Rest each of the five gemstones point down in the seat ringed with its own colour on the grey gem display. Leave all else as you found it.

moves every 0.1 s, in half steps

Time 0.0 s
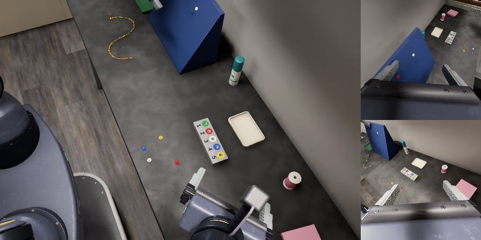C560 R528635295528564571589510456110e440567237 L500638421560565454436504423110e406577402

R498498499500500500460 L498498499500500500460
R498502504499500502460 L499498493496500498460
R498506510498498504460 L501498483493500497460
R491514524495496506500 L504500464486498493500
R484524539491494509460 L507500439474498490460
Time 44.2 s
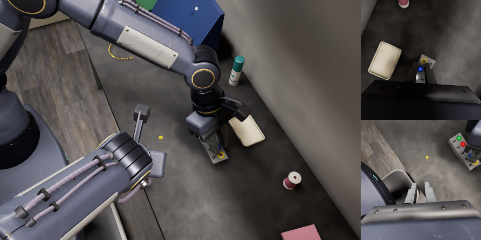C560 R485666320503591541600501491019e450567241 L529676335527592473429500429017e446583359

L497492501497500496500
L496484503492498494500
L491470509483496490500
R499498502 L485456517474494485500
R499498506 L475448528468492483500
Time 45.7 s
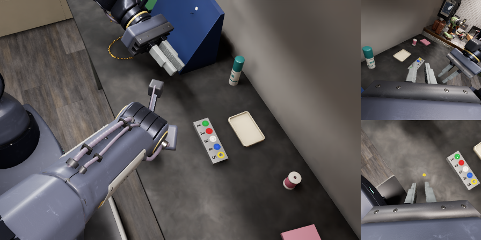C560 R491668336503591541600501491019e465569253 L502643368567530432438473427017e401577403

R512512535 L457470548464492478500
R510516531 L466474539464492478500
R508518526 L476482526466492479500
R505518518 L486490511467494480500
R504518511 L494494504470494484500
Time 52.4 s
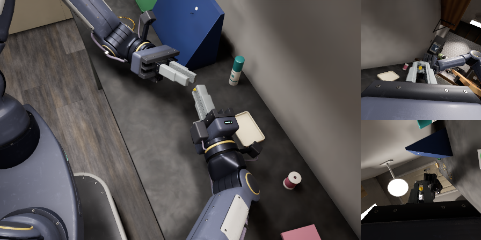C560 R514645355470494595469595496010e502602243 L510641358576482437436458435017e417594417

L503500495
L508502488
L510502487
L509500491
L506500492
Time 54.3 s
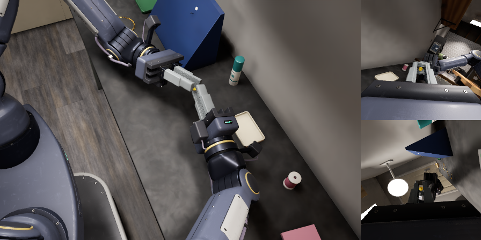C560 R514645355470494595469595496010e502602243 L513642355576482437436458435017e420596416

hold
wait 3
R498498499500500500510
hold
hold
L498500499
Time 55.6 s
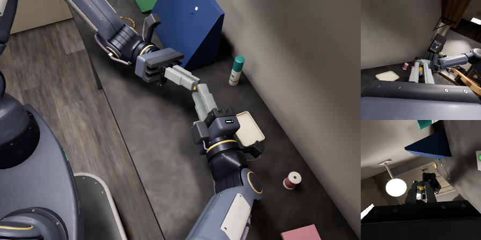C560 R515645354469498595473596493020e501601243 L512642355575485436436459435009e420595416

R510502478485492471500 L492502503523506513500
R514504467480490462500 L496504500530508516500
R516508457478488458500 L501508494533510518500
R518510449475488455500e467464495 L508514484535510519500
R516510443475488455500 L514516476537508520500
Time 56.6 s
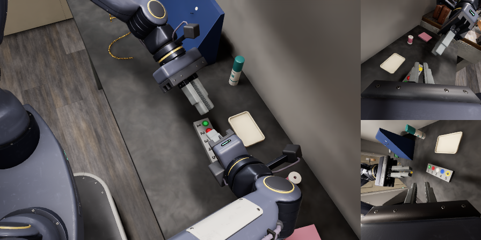C560 R523651326475561575552574457020e481581242 L521652343557551436434481427009e422578395

R510516432475486455500 L530534456535508519500
R509514434475488455500 L529536458535508519500
R507514435475488455500 L528538460536508522500
R505512438475488455500 L524540463536510522500
R506512445475488455500 L520542467535510519500
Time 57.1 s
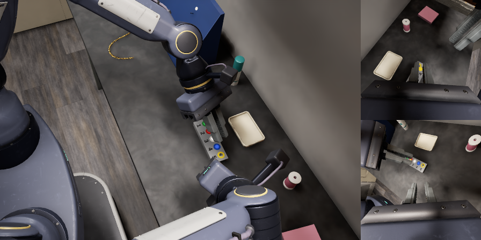C560 R525655310495581558579539452020e467573240 L528661333542577451431491428009e436577372

R506510450477488456500 L517544475535508519500
R505508458479490461500 L510540483532506517500
R502506468481492466500 L505534489527506513500
R500502482486494478500 L499522497518504509500
R499500493493496488500 L498512499509502504500
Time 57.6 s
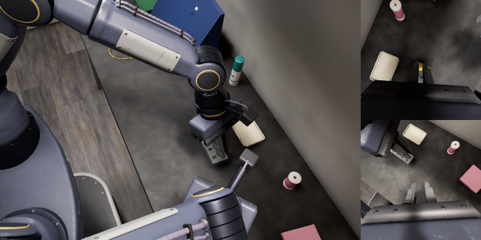C560 R527657300519588543590502456020e455569240 L531671329527592471427500432009e445582354

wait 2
L497498501
hold
L499502502
L499510502
L499516502
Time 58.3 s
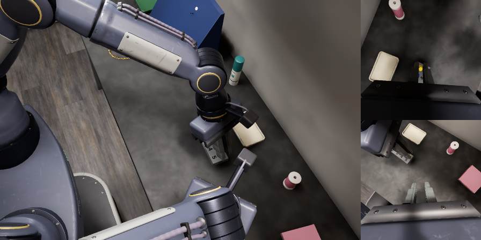C560 R527657299520588542590500457020e455569240 L531673329527592472427500432009e446583353

L499516502
L499510502
L497506501
L497502501
hold
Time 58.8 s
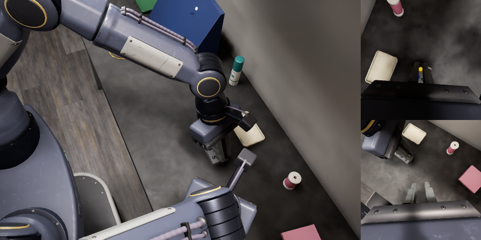C560 R527657299520588542590500457020e455569240 L532676329526592472427500432009e447584353

L497500501500502500508
hold
L499498502500500500500
hold
hold
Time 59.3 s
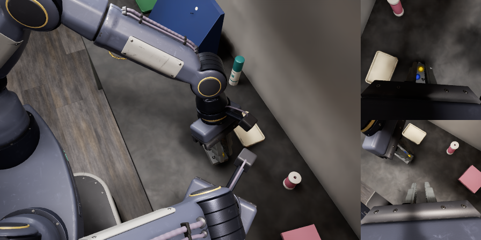C560 R527657299520588542590500457020e455569240 L532676329526592472427500432017e448585353

hold
L496490500
L495476502
L489450508
L479420521
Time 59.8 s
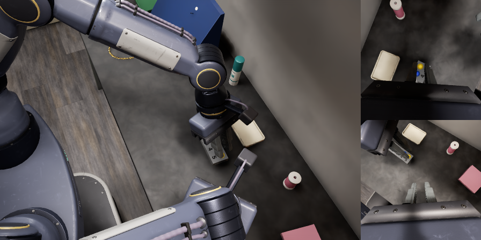C560 R527657299520588542590500457020e455569240 L531671330526592472427500432017e445582354

L468404534
L460406543
L462428537
L474456527
L487480514
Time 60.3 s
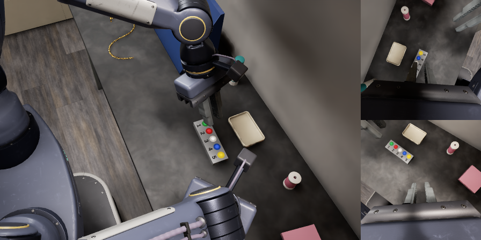C560 R527657299520588542590500457020e455569240 L523650339526592472427500432017e432573359

hold
L497498501
hold
hold
hold
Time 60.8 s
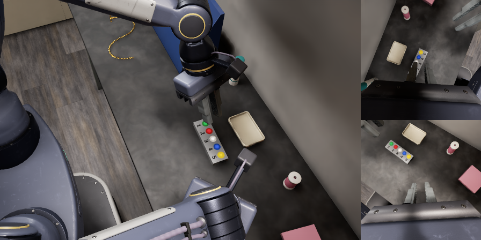C560 R527657299520588542590500457020e455569240 L522650339526592472427500432017e432573359

hold
hold
hold
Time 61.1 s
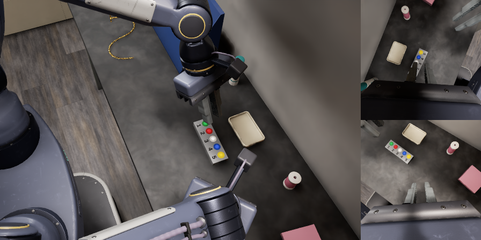C560 R527657299520588542590500457020e455569240 L522650339526592472427500432017e432573359

hold
L497498501
done
